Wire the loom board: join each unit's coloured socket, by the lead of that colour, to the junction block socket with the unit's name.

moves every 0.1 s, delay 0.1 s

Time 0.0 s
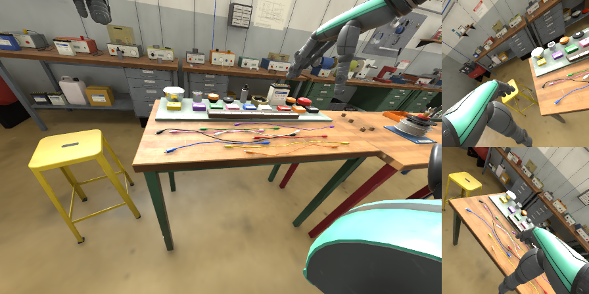C538 R557517334500600501450499587096t515488623i521606624m504606625r487607622l472604602e614536288 L458502322500600500550500413096t515512623i521394624m504394625r487393622l472396602e427492237 E469527

hold
Lm500502500
Li498500500m500519499r500511501l500502501
Li496500500m500544485r500542494l502524507
Li495500500m502556462r502564467l506554496
Lm502543456r503552448l507562468
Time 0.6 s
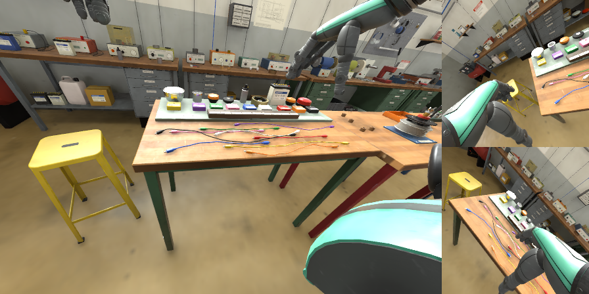C538 R557517334500600501450499587096t515488623i521606624m504606625r487607622l472604602e614536288 L458502322500600500550500413093t515512623i519394624m504415623r487408622l472401605e427492237 E469527

Li498500500m502519468r502525453l504539454
Lr501504475l501512464
Lm500501494l500500483
Lm500500495r500500497
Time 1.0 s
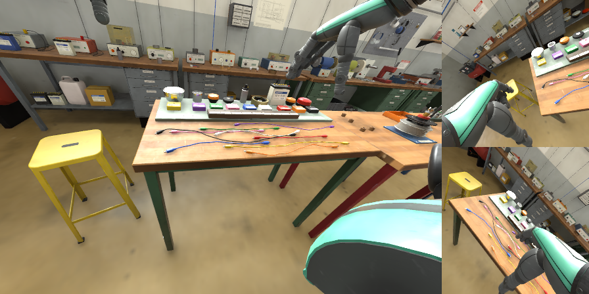C538 R557517334500600501450499587096t515488623i521606624m504606625r487607622l472604602e614536288 L458502322500600500550500413072t515512623i516395624m506456579r490460568l478461564e427492237 E469527

Rm500498500 Ll501500497
Ri498500500m500481499r500489501l500498501
Ri496500500m500456485r500458494l502476507
Ri495500500m502444462r502436467l506446496
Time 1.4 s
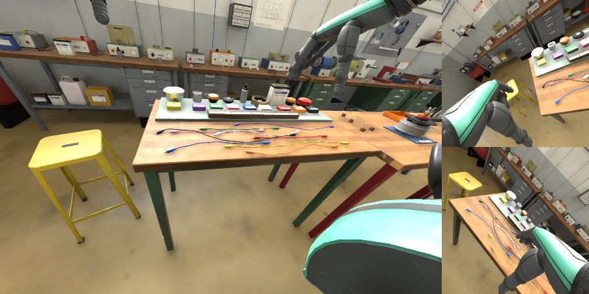C538 R557517334500600501450499587096t515488623i520606624m504595625r487600622l472603603e614536288 L458502322500600500550500413072t515512623i516395624m506456574r490460566l479461560e427492237 E469527

Rm502457456r503448447l507438468
Ri498500500m502481468r502475456l504461454
Rr501496478l502488462
Rm500499494l500501483
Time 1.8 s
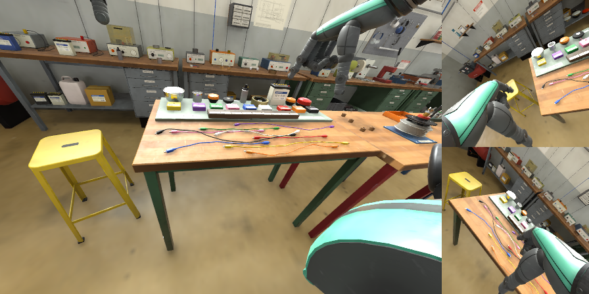C538 R557517334500600501450499587071t515488623i516604624m506544580r490540572l478538570e614536288 L458502322500600500550500413072t515512623i516395624m506456574r490460566l479461560e427492237 E469527

Rm500500495r500501495l501500494
B501497498
B502489493
B504478486
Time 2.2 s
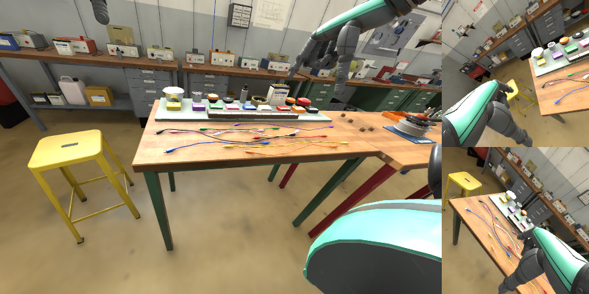C538 R557517334500600501450499587072t515488623i516605624m506544575r490540567l479539560e614536288 L458502322500600500550500413072t515512623i516395624m506456574r490460566l479461560e427492237 E469527

B507466478
B509456472
B510448467
B510442463
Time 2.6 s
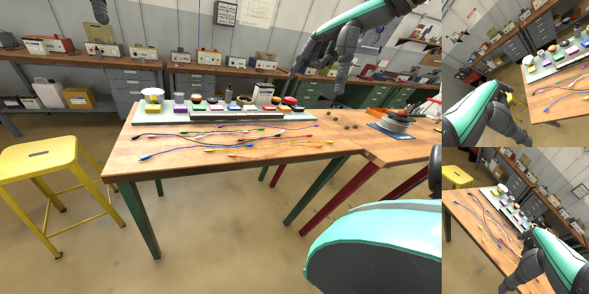C538 R557517334500600501450499587072t515488623i516605624m506544574r490540567l479539560e611536287 L458502322500600500550500413072t515512623i516395624m506456574r490460566l479461560e425492234 E469527

L501499499 B511437460
B511435458
R502500500 B512435458
B511437459
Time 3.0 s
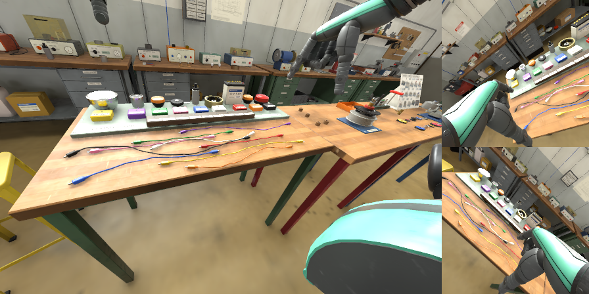C538 R557518334500600500450499587072t515488623i516605624m506544574r490540567l479539560e610536287 L458502322500600500550500413072t515512623i516395624m506456574r490460566l479461560e424492233 E469527

B511441462
B509447466
B508455471
B507465477
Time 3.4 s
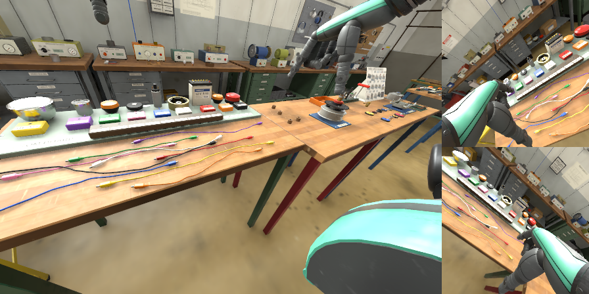C538 R557518334500600500450500587072t515488623i516605624m506544574r490540567l479539560e614536287 L458502322500600500550500413072t515512623i516395624m506456574r490460566l479461560e427492237 E469527

B505476484
B503488492
hold
hold
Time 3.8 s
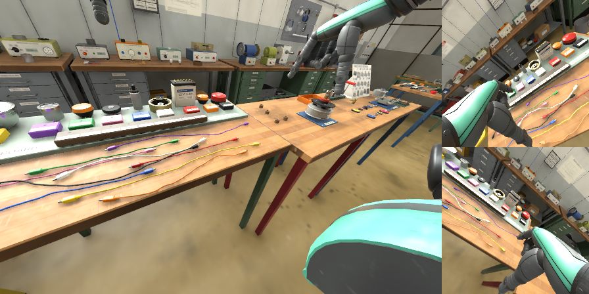C538 R557518334499600500450500587072t515488623i516605624m506544574r490540567l479539560e613536287 L458502322500600500550500413072t515512623i516395624m506456574r490460566l479461560e426492236 E469527

hold
hold
hold
hold
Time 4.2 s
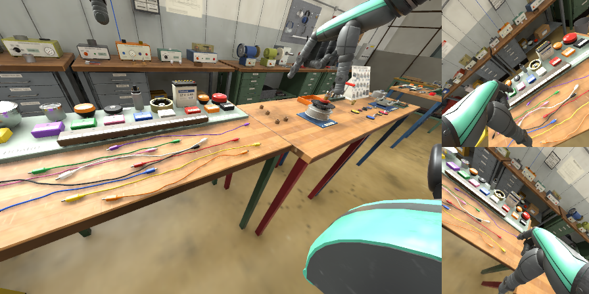C538 R557517334500600501450499587072t515488623i516605624m506544574r490540567l479539560e614536288 L458502322500600500550500413072t515512623i516395624m506456574r490460566l479461560e427492237 E469527

hold
hold
hold
hold
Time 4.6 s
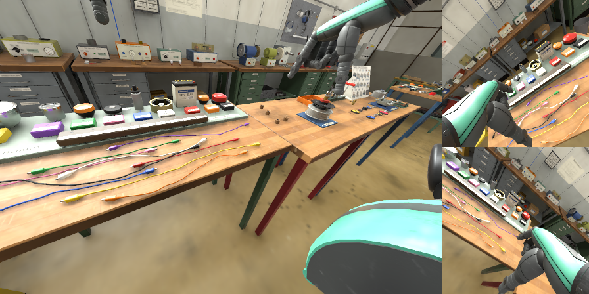C538 R557517334500600501450499587072t515488623i516605624m506544574r490540567l479539560e614536288 L458502322500600500550500413072t515512623i516395624m506456574r490460566l479461560e427492237 E469527

E503500
E522500
E552500
E584500
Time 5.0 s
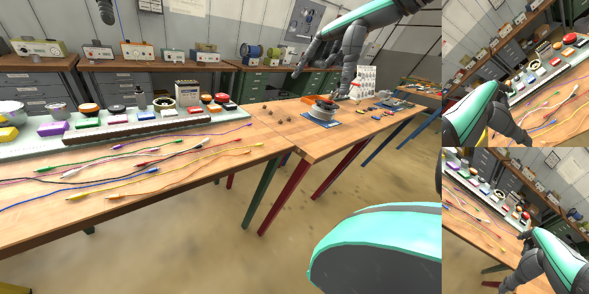C538 R561517332500600500453499588072t515488623i516605624m506544574r490540567l479539560e616536284 L462502324500600500547500412072t515512623i516395624m506456574r490460566l479461560e428492240 E471527

E603500
E601500
E578500
hold
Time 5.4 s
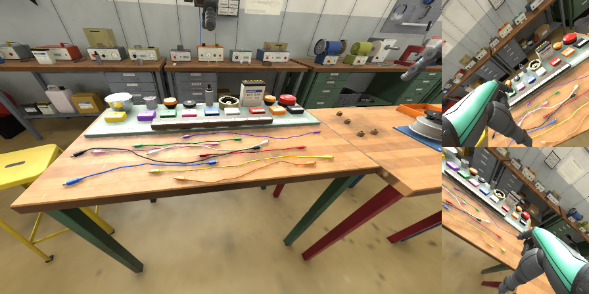C540 R597517302500600501490499600072t515488623i516605624m506544574r490540567l479539560e631536236 L503502332500600500510500400072t515512623i516395624m506456574r490460566l479461560e439492267 E494527

hold
hold
hold
hold
hold
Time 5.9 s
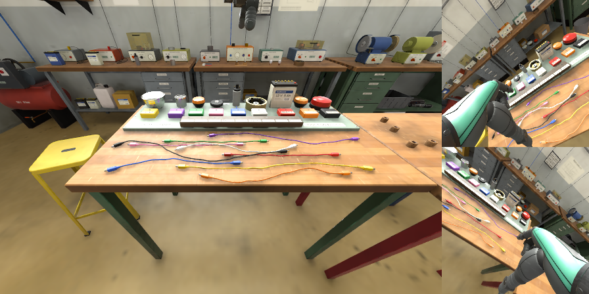C540 R605517291500600501501499600072t515488623i516605624m506544574r490540567l479539560e631536223 L515502331500600500499500400072t515512623i516395624m506456574r490460566l479461560e445492274 E500527

hold
R499505502t500505501i499495501 L496499502500500502500t500495501i500505501
R497511506t500511501i499489501 L492500505500500505500t500489501i500511501
R493521514t500512501i500489501 L484506510501500509500t500489501i500511501
R489527522t500513500i500488500 L476515514501500511500t500487500i500513500
R484531530500500498500t500512500i500487500 L469525517501500512500t500487500i500513500
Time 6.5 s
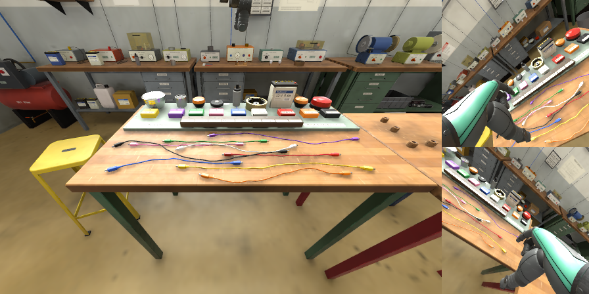C540 R604522294500600500501500600057t515497624i515595625m506544574r490540567l479539560e631539224 L511503334493600501499501400057t515503624i516405625m506456574r490460566l479461560e445492274 E500527

R480532536501500496500t500513500i500487500 L465532519501499512500t499487500i499513500
R477531540502500491500t500514500i500487500 L465536519501499512500t500486500i500513500e480510505
R476529541502499487500t500512500i500488500 L465537518501500512500t500488500i500512500
R476528541502499485500t500510500i500488500e483424501 L466538517501500513500t500490500i500512500
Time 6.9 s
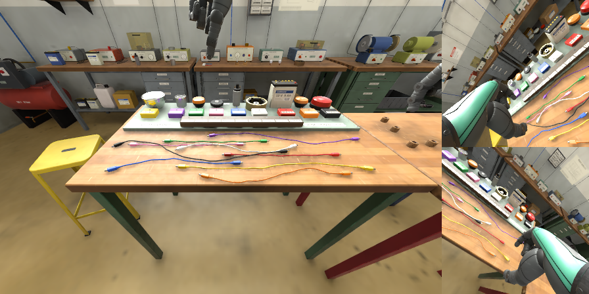C540 R598533306504600501501499600037t515510624i515582625m506544574r490540567l479539560e631533222 L499513340479598502500502400037t515490624i515418625m506456574r490460566l479461560e437496276 E500527

R474527542503499484500t500509500i500488500e474431519 L466539517501500513500t500491500i500511500
R473527545503499484500t500508500i500495500 L467540518501500512500t500491500i500504500
R473526546503498484500t500504500i500495500 L466541519501500512500t500496500i500505500
R472524546503498484500t500503500i500498500 L466540518501500512500t500497500e486512503
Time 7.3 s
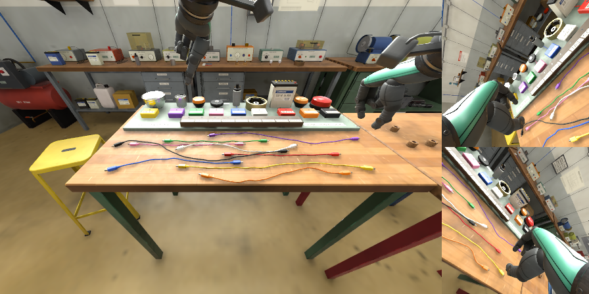C540 R588545325529596502500498600016t515524624i515567625m506544574r490540567l479539560e621502228 L483530349460591504499504400016t515476624i515433625m506456574r490460566l479461560e430501278 E500527

R471522545503498484500i500497499e461481556 L466539517501499512500t500498499i500504499l500500499e489511503
R471519546503499484500t501511497i502489497m500500498r500500498l500501498e466500560 L467539516501499512500t501488497i501512497m500500498r500499498l500500498e491512503
R472517546503499484500t500501500i500499500m501500500r500500499l500501500e468513559 L467540516501500513500t500498500i500502500m501500500r500499500l500500499e491514504
R472510544503499484500t500508498i500493499m500500499r500500498l500500499e466515552 L468537515501500513500t501493498i501507498m500500499r500499498l500500499
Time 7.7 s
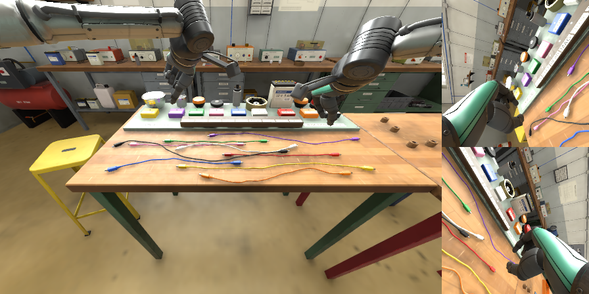C540 R578555344550586505497496600010t515528624i516563624m506544574r490540566l479539559e605493251 L468547356445583504499505400008t515471624i516438624m506456574r490460566l478461559e425507280 E500527

R473504538503499485500t499497501i498505501m500500501r500500501l500499501e472524546 L469533512501500512500t499504502i499494502m500500501r500500501l500500501
R479497526502499487500i499504501e484529535 L476524508501500509500i499495501
R487494515502499490500r500500501e494527523 L484515505501500507500
R495494506e499516511 L493507502t500502500
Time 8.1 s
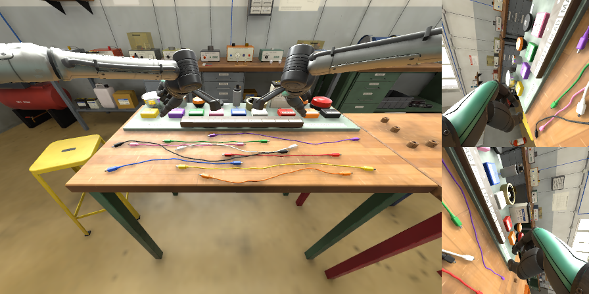C540 R568557360567574508495495600007t515531624i515562625m506544574r490540566l478539559e594502270 L455560361432573505498506400007t515469624i516438625m506456574r490460566l478461559e422512281 E500527

Re500505503
L500499499500500500500
hold
hold
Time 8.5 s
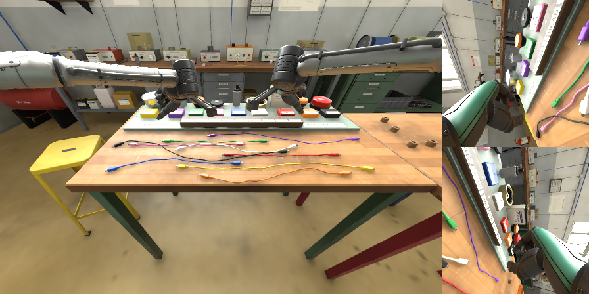C540 R567555361570571509494493600009t515529624i515564625m506544574r490540566l478539559e593506273 L453562362429571505498506400010t515471624i515436625m506456574r490460566l478461560e422513281 E500527

hold
hold
R502498500500500499500
R505495500500499498500
R508492501501498497500
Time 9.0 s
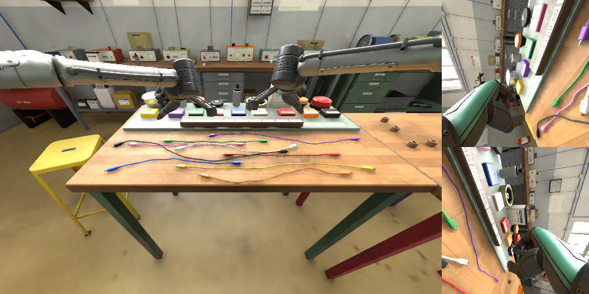C540 R567555361570570509494493600010t515529624i515564625m506544574r490540566l478539559e593506273 L453562362429571505498506400010t515471624i515436625m506456574r490460566l478461560e422512281 E500527

R512489501502497496500e506494492
R516487500502496495500e507489488
R520484499502495494500e508487485
R523481499502494492500e510487483
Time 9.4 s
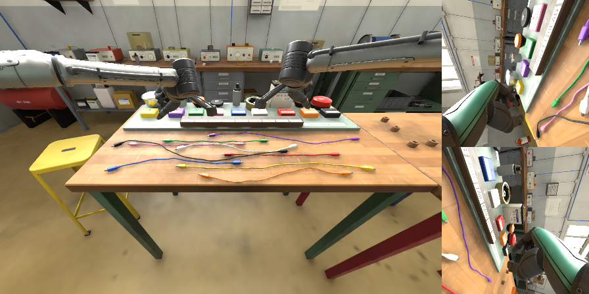C540 R572551362574566513490492599010t515529624i515564625m506544574r490540566l478539559e596503269 L453562362429571505498506400010t515471624i515436625m506456574r490460566l478461560e422512281 E500527

R527481498502494491500e512488481
R529479496502494491500e513487477
R532479493502493491500e514487474
R533480491501492490500e516488471
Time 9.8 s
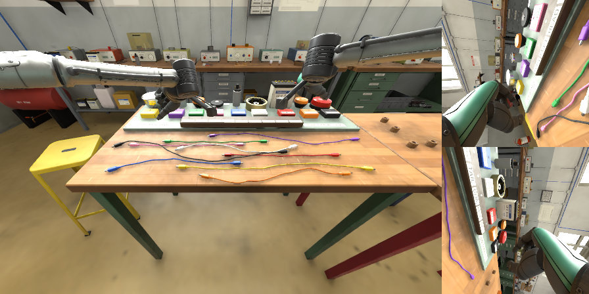C540 R583543361580557521480491598010t515529624i515564625m506544574r490540566l478539559e600498262 L453562362429571505498506400010t515471624i515436625m506456574r490460566l478461560e422512281 E500527

R534480489500492490500e516489468
R533484486499491490500e516492467
R532487484499490490500e518496464
R529490482499489491500e518498463
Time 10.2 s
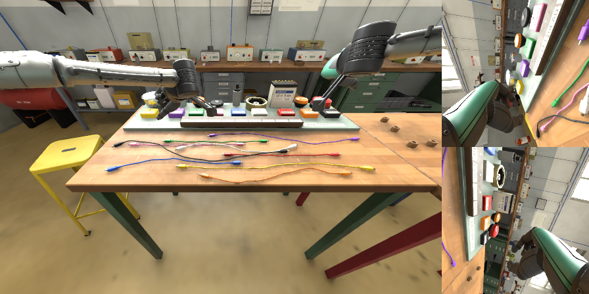C540 R595535358584546530469494595010t515529624i515564625m506544574r490540566l478539559e607494249 L453562362429571505498506400010t515471624i515436625m506456574r490460566l478461560e422513281 E500527

R526495480498488492500e518502462
R520499479498487492500e518506462
R513504479498486493500e517510463
R505508479499484494500e517514465
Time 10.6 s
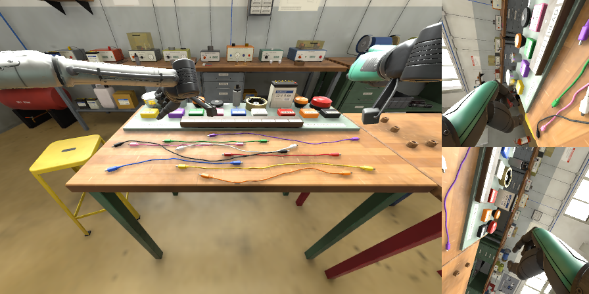C540 R607532350582535545452501587010t515529624i515564625m506544574r490540566l478539559e615495233 L453562362429571505498506400010t515471624i515436625m506456574r490460566l478461560e422512281 E500527

R497511479499483496500e517519467
R493511481501485500500e519527471
R495508485504493507500e521540479
R502503492507503516500e522551491
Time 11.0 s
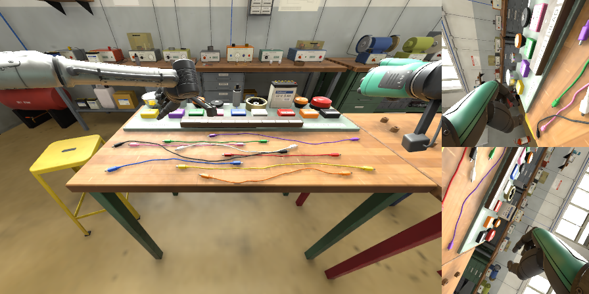C540 R607536342572531563433505574010t515529624i515564625m506544574r490540566l478539559e622503219 L453562362429571505498506400010t515471624i515436625m506456574r490460566l478461560e422513281 E500527

R507501498507511522500e520557503
R505501502506513524500e515558513
R500506503503513524500e509557522
R497511506501513524500e504554528
